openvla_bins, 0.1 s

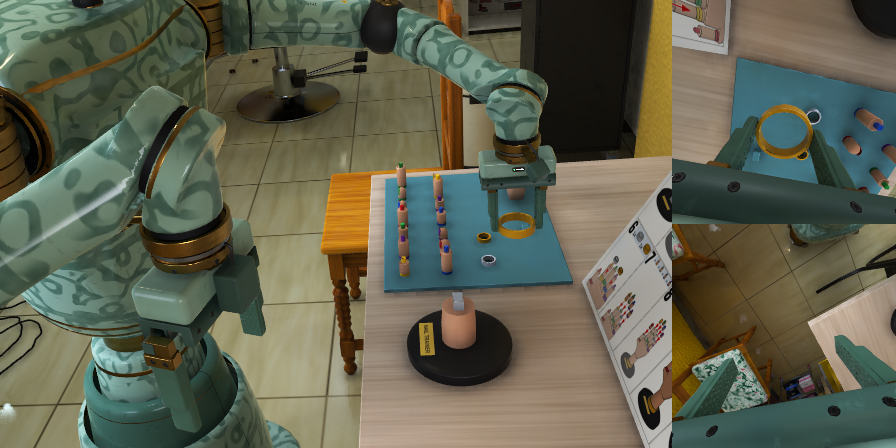R -99 124 622, 11 85 52, 36 -52 78, 110. L 290 -5 1147, 13 85 52, -99 7 14, 58. Base. Camera 1463, -11 -85 -52

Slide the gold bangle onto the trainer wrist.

128 128 128 128 128 128 255 118 131 113 127 127 127 112 128 128 128
